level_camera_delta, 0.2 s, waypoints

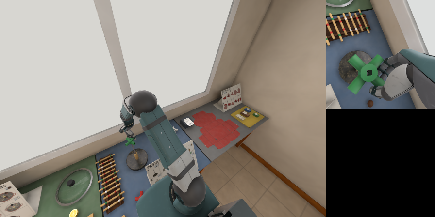R -227 734 470, 46 84 -30, -68 55 49, 22, tips 15 28 124, 24 65 125, 6 65 125. Base. Camera 1054, 0 67 74, 100 0 0

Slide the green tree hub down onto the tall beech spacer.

R494500503498478496499t501500500i500500500m500500500 B500500500
